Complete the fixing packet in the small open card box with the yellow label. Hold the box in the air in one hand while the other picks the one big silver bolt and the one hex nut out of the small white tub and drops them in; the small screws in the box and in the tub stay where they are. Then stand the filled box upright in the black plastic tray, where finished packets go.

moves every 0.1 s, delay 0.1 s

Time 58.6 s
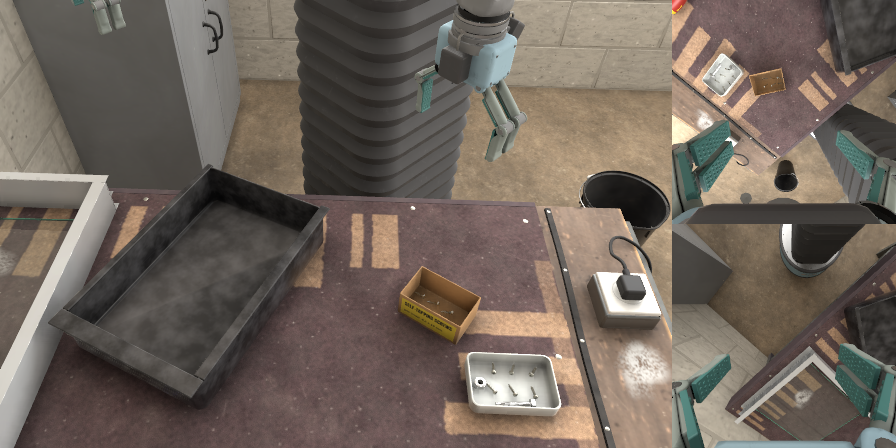C548 R391628489500600500567500426120e433590528 L540626405500600500433500574120e583540436

hold
L501499499500501500500
L504496492498504501500
L509490482495509503500
L516485471493515504500
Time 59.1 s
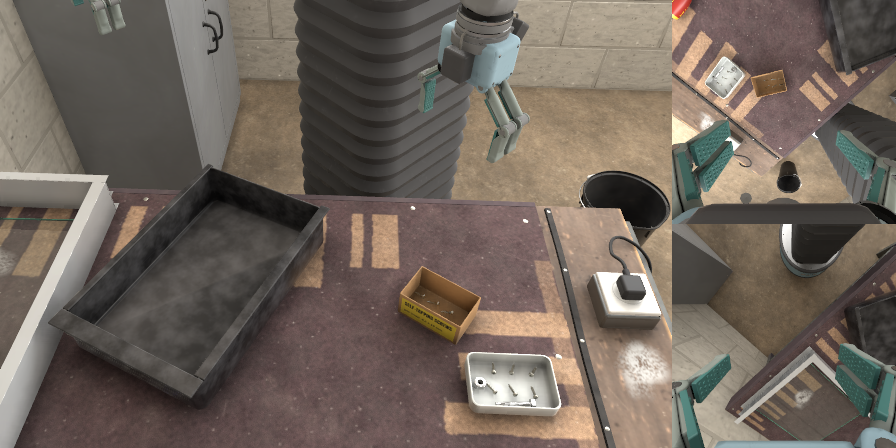C548 R391629489500600500568500426120e433590528 L541625402499600498436501577120e584540436

L524483463491520504500
L532485458489523503500
L535491460489526502500
L535501465491528501500
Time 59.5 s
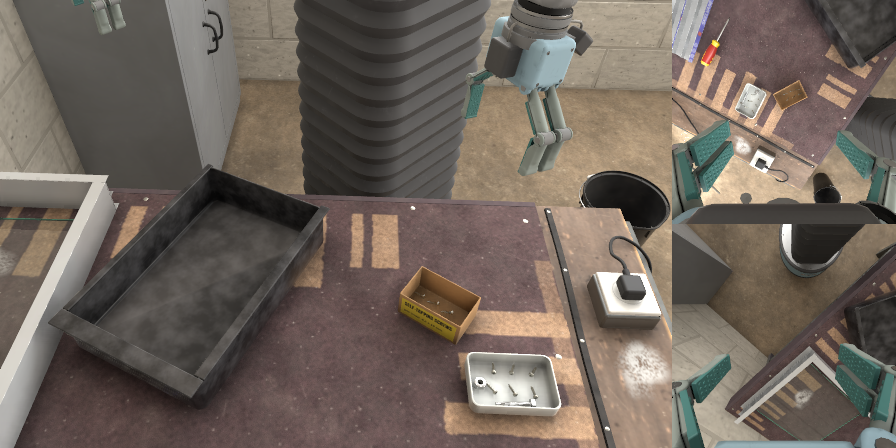C548 R391628489500600500568500426120e433590528 L552618387490599487460508591120e596551439

L529512474494530500500e509561500
L518523483497533500500e496567495
L502530492500534501500
L487533500502535501500
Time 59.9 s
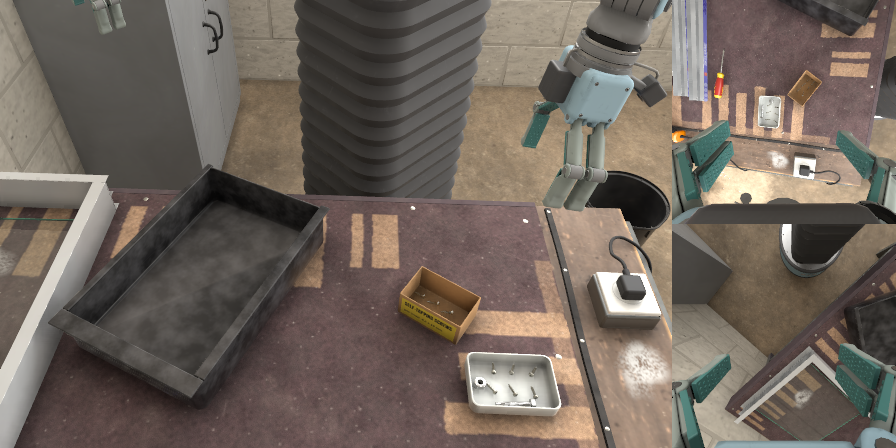C548 R391628489500600500568500426120e433590528 L562624378480597488503513599120e600575438

L475529506503534502500
L468522510504531503500
L469514511503525503500
L476508509502518503500
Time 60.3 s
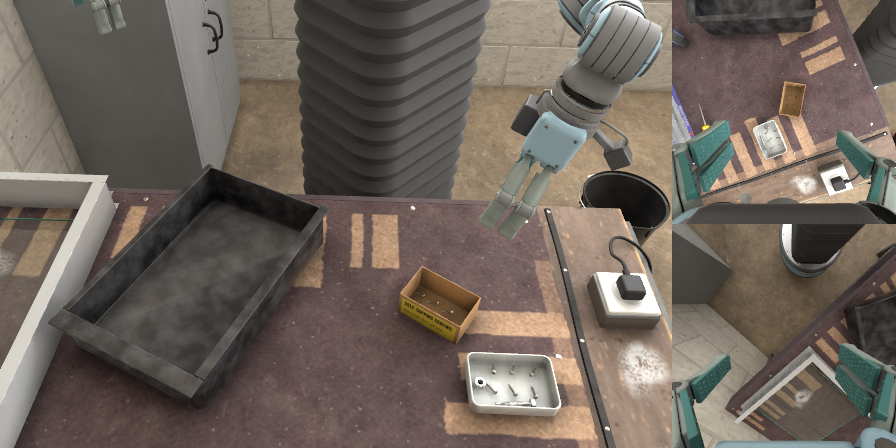C548 R391628489500600500567500426120e433590528 L552635380473596505547509588120e586593434

L486504506501511502500
R501499501
hold
L501500500
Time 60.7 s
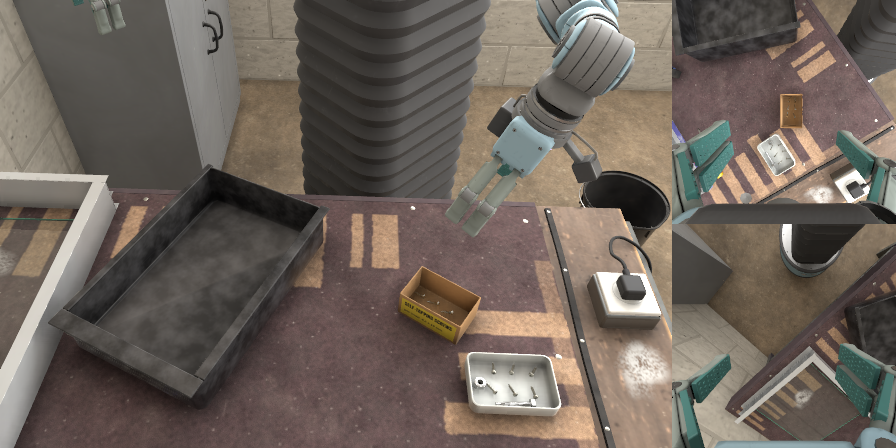C548 R391628489500600500568500426120e433590528 L547636382472595510558509581120e580596432

hold
hold
R499504500e500504500 L499503500e499504500
R500509500e500509500 L500509500e499509500
R500516500e500516500 L500516501e499516500
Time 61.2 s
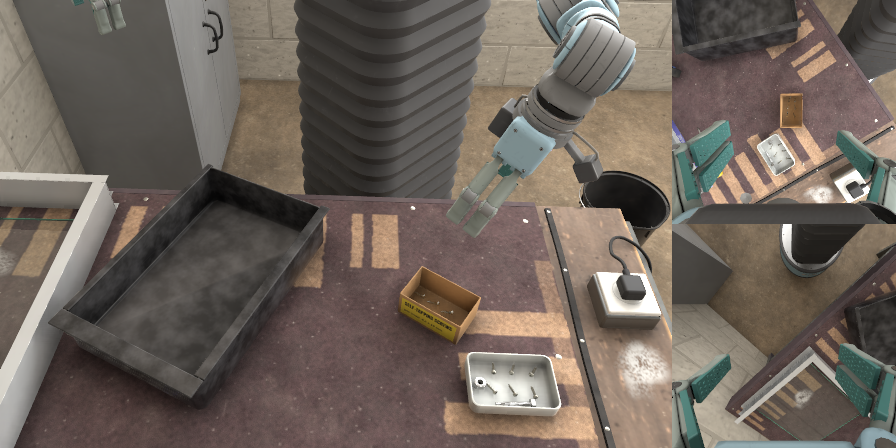C548 R391629489500600500568500426120e433590528 L547637382472595509558509581120e580596432

R500519500e500520500 L500520500e500520500
R500525500e500524500 L500525500e500524500
R500528500e501527501 L500527500e500525500
R500526501e500525500 L500525500e500524500
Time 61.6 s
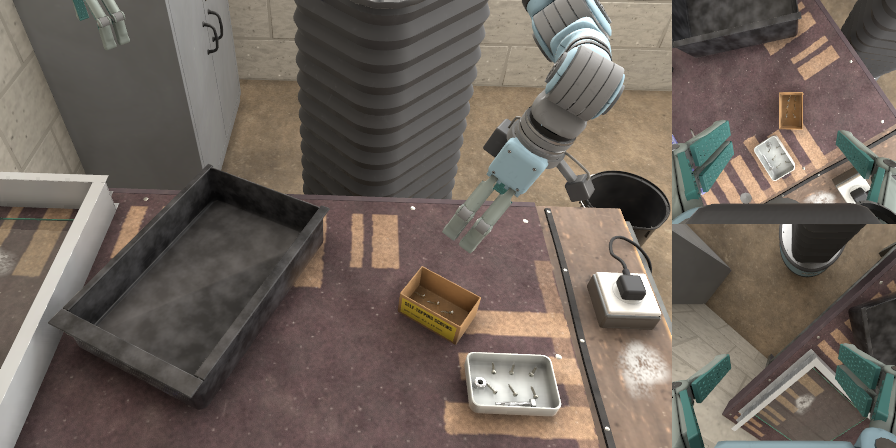C548 R391637489500600500568500426120e433598528 L547645382472595510558509581120e580604433

R500522501e500523500 L500522500e500522500
R500520500e500521500 L500520501e500521500
R500521500e500522500 L500521501e500522500
R500523500e500524500 L500523500e499523500
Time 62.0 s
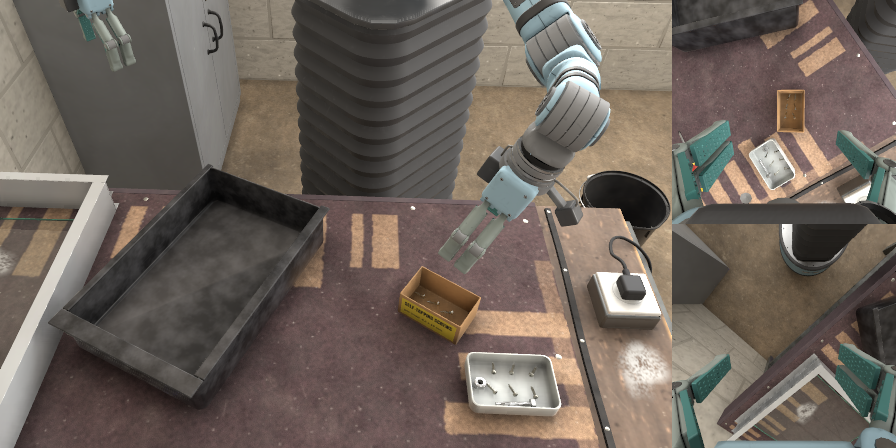C548 R391647489500600500568500426120e433608528 L547655382472595510558509581120e580614433

R500523500e500524500 L500523500e499523500
R500522500e500522500 L500522500e500522500
R500522501e500523500 L500522501e500522500
R500521501e500522500 L500521501e500522500
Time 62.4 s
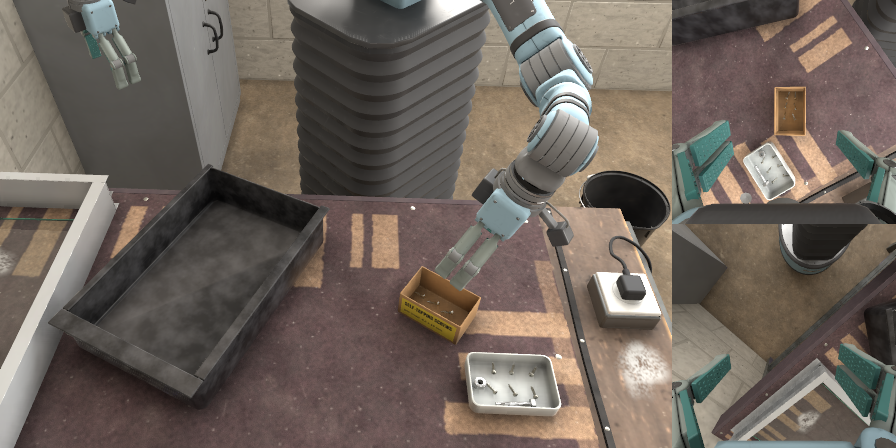C548 R391657489500600500568500426120e433617528 L547665382472595510558509581120e580623433

R500521501e500522500 L500520500e499522500
R500521500e500521500 L500521500e499522499
R500521500e500521500 L500521500e500521500
R500521500e500521500 L500521500e500521500
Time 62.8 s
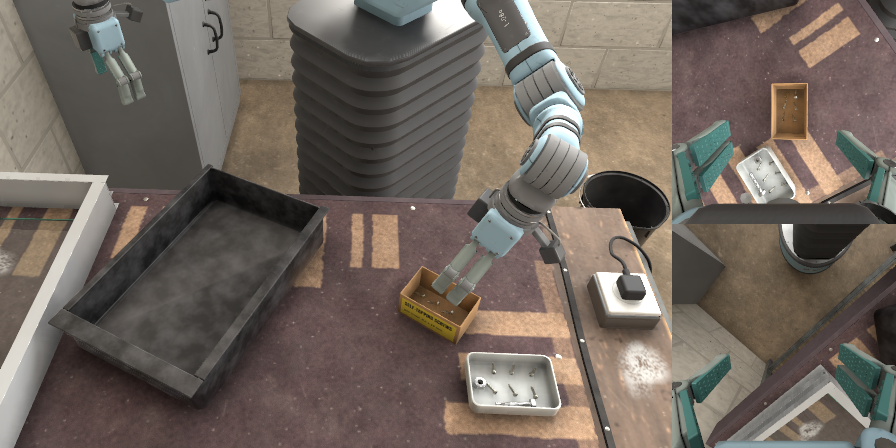C548 R391666490500600500568500426120e433626528 L547673382472595510558509581120e580632433

R500520500e500521500 L500520500e500521500
R500517500e500520499 L500517501e500520499
R500512500e500516499 L500512501e500516499
R500506500 L500506500
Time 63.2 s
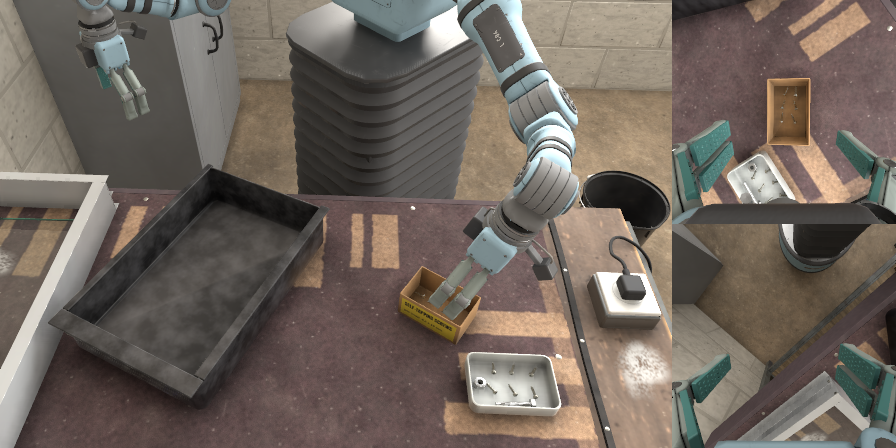C548 R391674489500600500568500426120e433635528 L547682382472595510558509581120e580641433

hold
hold
L501501501
hold
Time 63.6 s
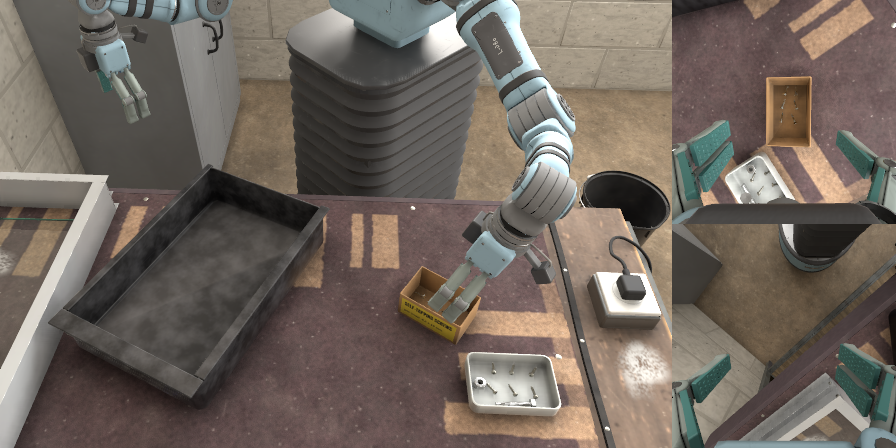C548 R391675489500600500568500426120e433637528 L547683382471595509558509581120e580643432

L500501500500500500474
L500510501501500496500
L500522501502500491500
L499530502502500491500
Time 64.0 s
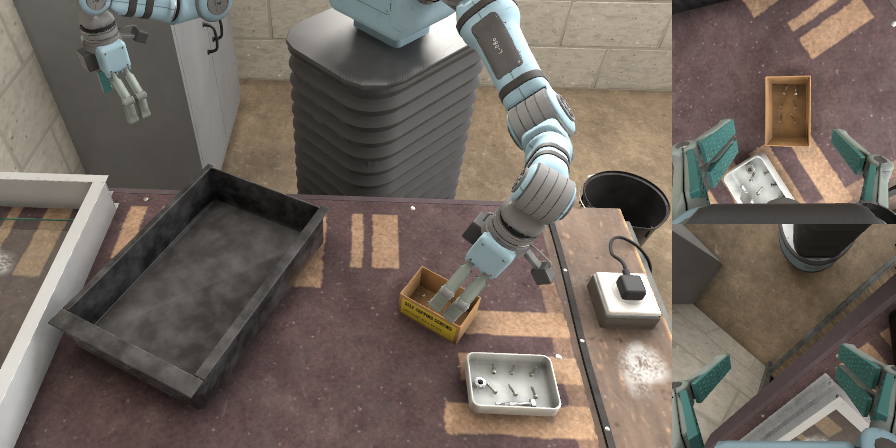C548 R391675489500600500568500426120e433637528 L547685382473596510558508581105e579644432

L499532501501500493500
L500530501
R501500501 L500526501500500498500
L500518500
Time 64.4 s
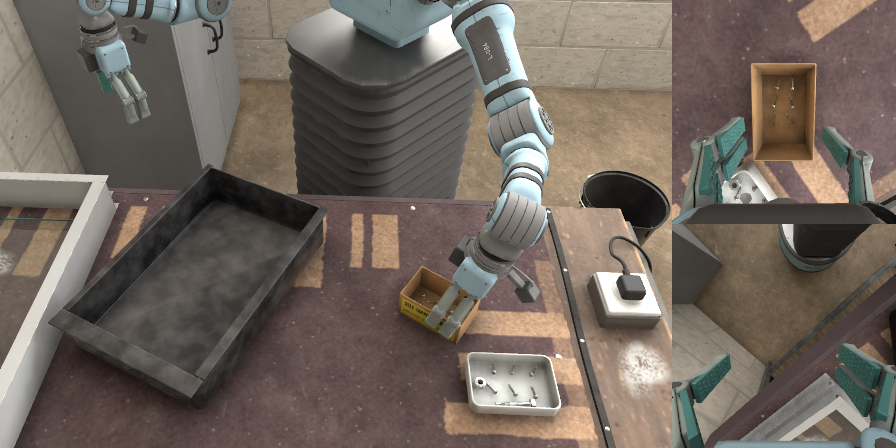C548 R391676489500600500568500426120e433637528 L547697383483598513559500581094e573649433

hold
L500502500
hold
L500500500500500500473
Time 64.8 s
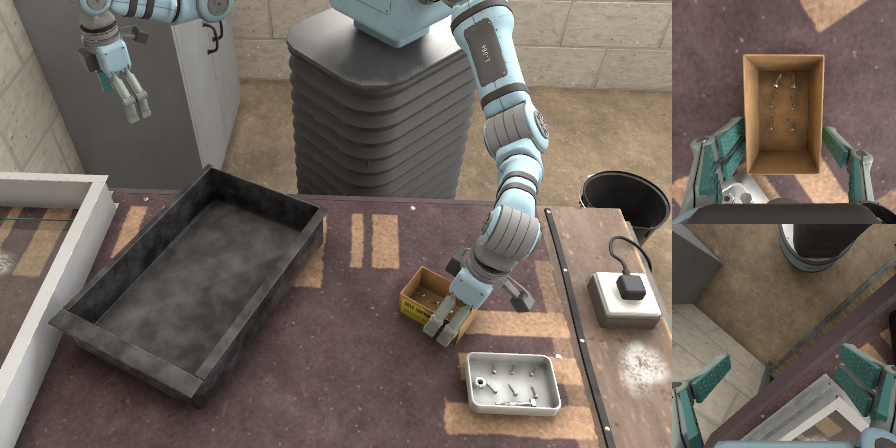C548 R391675490500600500568500426120e433637528 L547702383483598513558499581094e572650433

hold
hold
hold
hold
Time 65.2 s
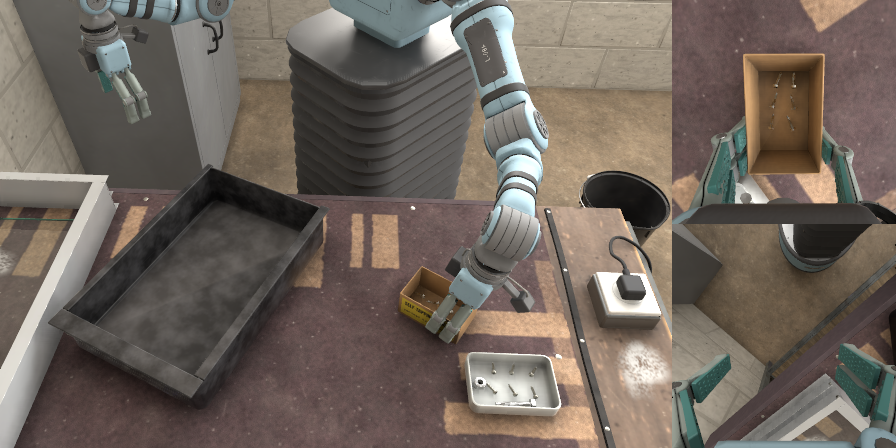C548 R391675490500600500568500426120e433637528 L547702383483598513558499581071e571650433

hold
R507500489496507496474 L500490500500500500495
R515499477492516492500 L497479500
R522496469490522486500 L487472499500501500500
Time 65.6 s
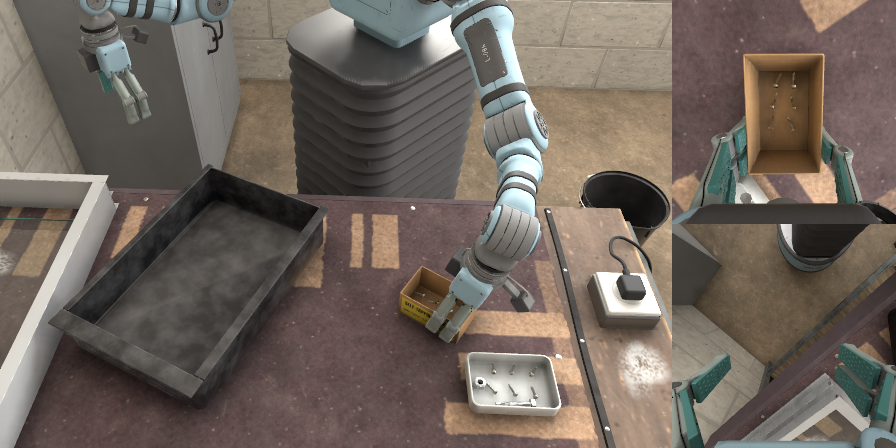C548 R392676488502600498565497424118e433636528 L547701383483598513558500581071e572650433

R526494466490525482500 L474471498500502500500
R529493464491526479500 L458473496500503500500
R529494464491526478500 L447476495500504500500
R531494463491526476500 L439476497500504501500
